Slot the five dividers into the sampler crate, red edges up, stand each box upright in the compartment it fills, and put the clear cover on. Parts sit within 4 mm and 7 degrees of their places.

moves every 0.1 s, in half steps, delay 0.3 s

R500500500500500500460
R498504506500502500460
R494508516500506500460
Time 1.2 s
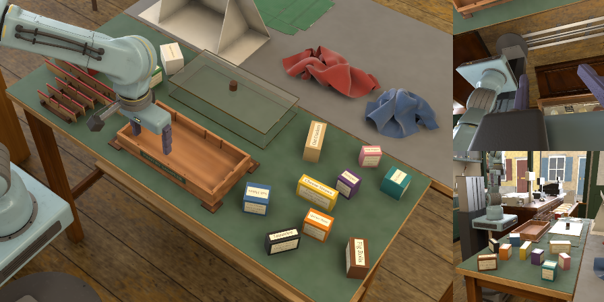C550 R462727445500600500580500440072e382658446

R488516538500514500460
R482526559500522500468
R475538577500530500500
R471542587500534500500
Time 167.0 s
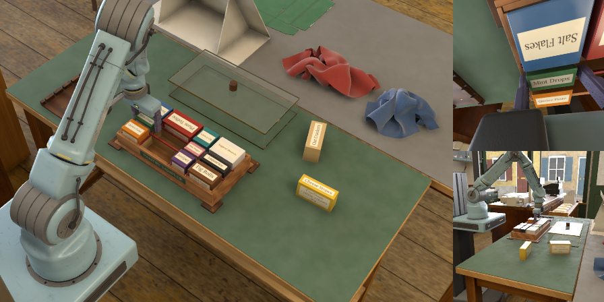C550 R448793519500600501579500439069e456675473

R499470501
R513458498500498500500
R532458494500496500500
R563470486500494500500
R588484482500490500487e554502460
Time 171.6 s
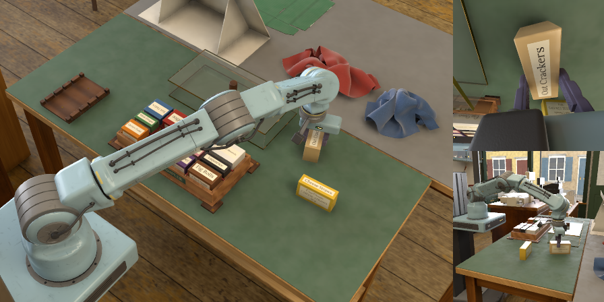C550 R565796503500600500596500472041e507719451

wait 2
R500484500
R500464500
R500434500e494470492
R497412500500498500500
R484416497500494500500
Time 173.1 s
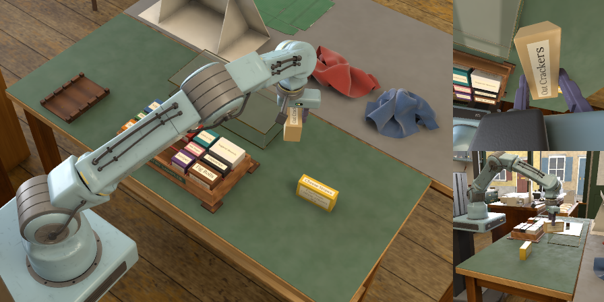C550 R542772500500600500600500500041e498688439

R393502482500464500500
R393500482500464500500
R396500482501464501500
R396502482501464501500
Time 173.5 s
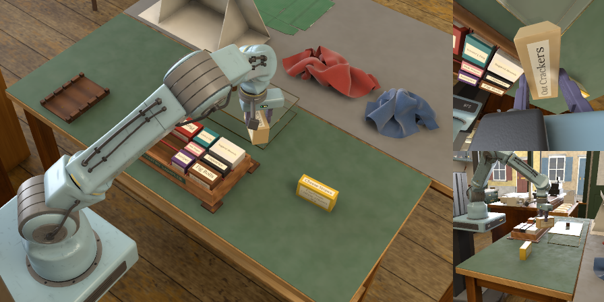C550 R518773496500600500596500528041e491676433

R394502481500464500500e467470492
R396500482500466500500
R397500483499466501500
R401502485499466501500
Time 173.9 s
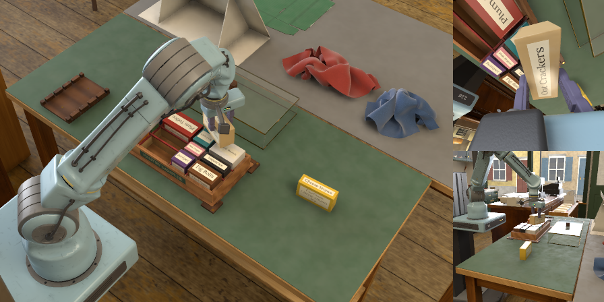C550 R492773491500600500583500555041e483668431

R410504487500468500500
R426506487500474500500
R441508491500480500500
R466512494501488501500
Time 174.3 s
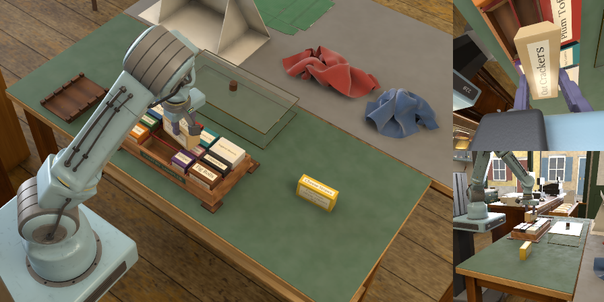C550 R473774488500600500569500572041e475663432

R481516497
R494512498
R499504501500498500500
hold
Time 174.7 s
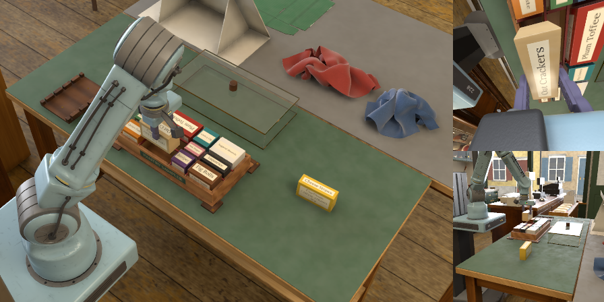C550 R464777486499600500561500579041e473662435

R500500500500500500500
hold
hold
R500510503
R500520503
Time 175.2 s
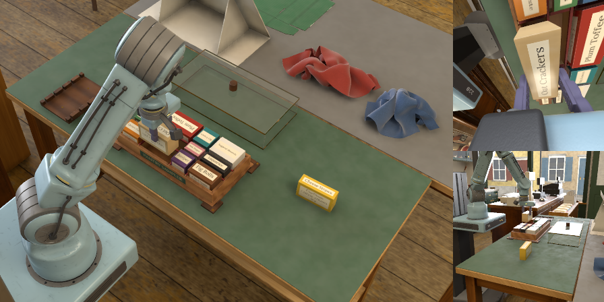C550 R464777486499600500561500579041e473662436

R500526503
R500528500500502500500
R500530500
R500530500e515520522
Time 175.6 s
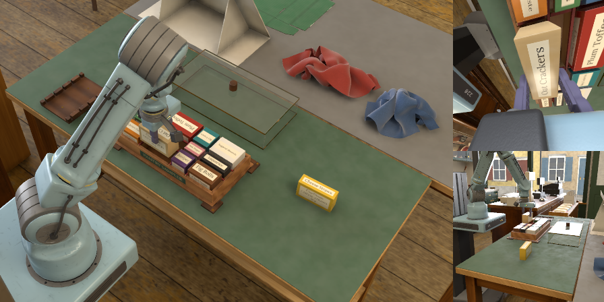C550 R464781487499600500561500579041e474664439

R500534500
R501538499
R500532500
R500522500
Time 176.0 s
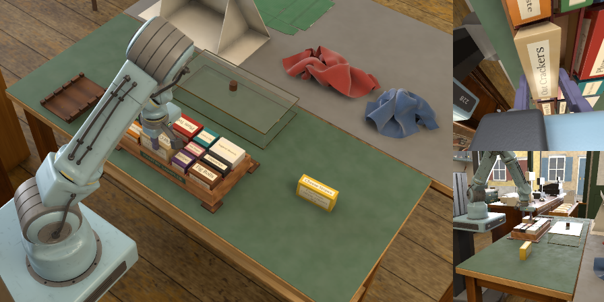C550 R464788487499600500562501579041e477668444

R500512500
hold
hold
hold
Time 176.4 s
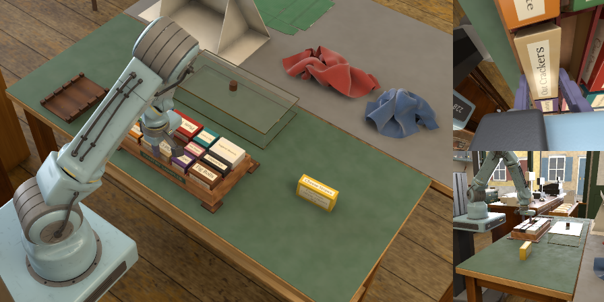C550 R464793487499600500562501579041e478671448

hold
R500500500
hold
hold
hold
R500500500500500500510
R500500500500500500508
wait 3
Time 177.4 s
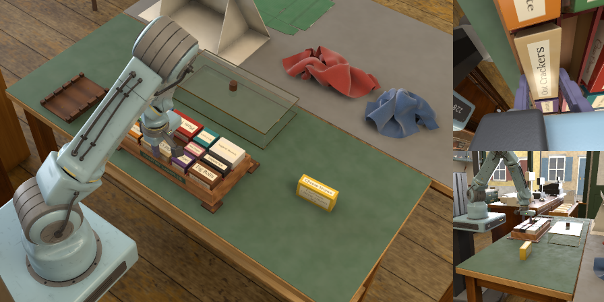C550 R464793487499600500562501579050e478671448

hold
R500484497
R501468496
R516458491
R540458485
R571470477
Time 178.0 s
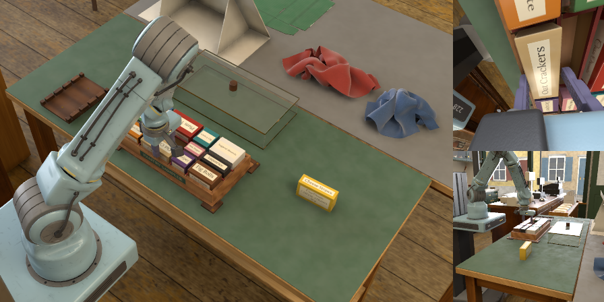C550 R464790486499600500562500579049e477669445

R592488469500498500496
R606498465
R607502464500498500500e543522442
R607502464499496499500e542526444
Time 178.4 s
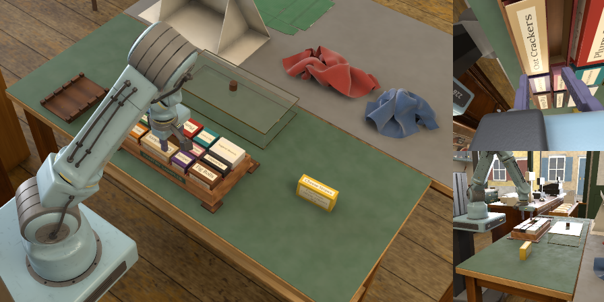C550 R475783483500600500561500579049e481667432

R606502465
R604500467500498500500
R607500464500498500500
R607502464
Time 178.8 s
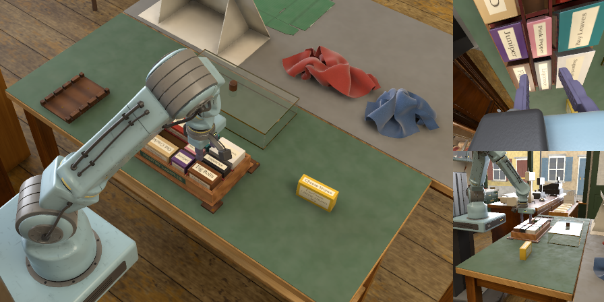C550 R501784474500600500559500580045e490672420

R604500467500498500500
R603500466
R604502464499498499500e531540471
R606502465
